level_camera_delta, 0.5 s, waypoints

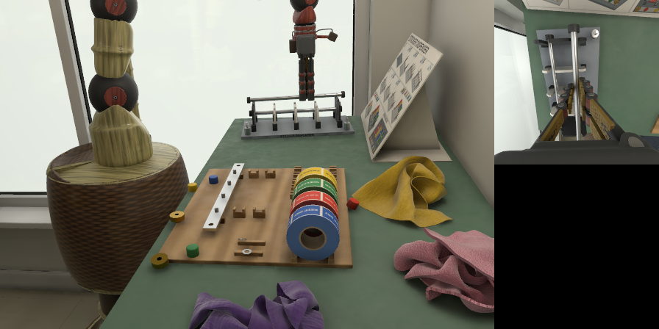R 159 332 1414, 0 100 1, -6 1 -100, 11. Camera 450, -3 36 93, 100 7 0

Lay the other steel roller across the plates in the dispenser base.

R500535501500501500489
